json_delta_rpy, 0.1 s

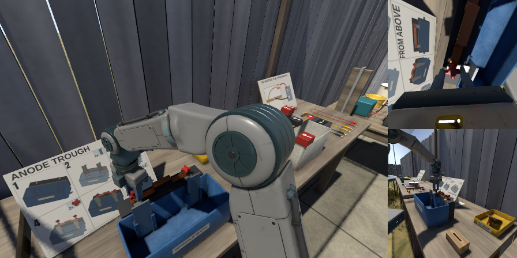R 387 376 162, 0 0 -100, -50 -86 0, 37. Base. Camera 12 156 657, 84 6 -53, 7 -100 0

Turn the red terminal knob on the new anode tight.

{"arm": {"rotation": {"roll": 0.0, "pitch": -0.1, "yaw": -11.6}, "grip": 0.00}}
